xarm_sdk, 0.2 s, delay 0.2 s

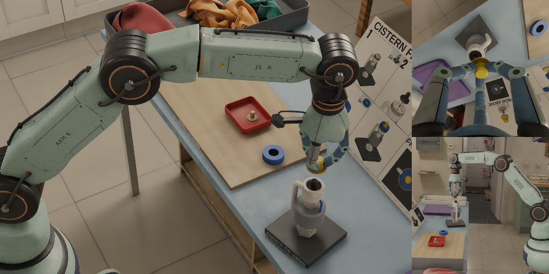R 532 -212 229, 1 1 -100, 78 62 1, 17, tips 0 -16 146, 16 9 146, -14 7 146. Base. Camera -10 -906 1131, 28 66 -70, 91 -40 -1
arm.set_servo_cartesian([532.4, -212.2, 229.1, 179.3, -0.1, 128.3])
arm.set_gripper_position(104)
arm.move_thumb(0.0, -16.3, 145.9)
arm.move_index(15.9, 9.4, 146.1)
arm.move_middle(-13.5, 7.2, 146.1)
base.move(0.0, 0.0, 0.0)

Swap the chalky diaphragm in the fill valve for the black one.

arm.set_servo_cartesian([524.8, -222.0, 219.1, 179.7, 0.2, 127.8])
arm.set_gripper_position(16)
arm.move_thumb(0.0, -4.3, 140.0)
arm.move_index(0.1, -0.1, 137.2)
arm.move_middle(1.5, -0.9, 138.0)
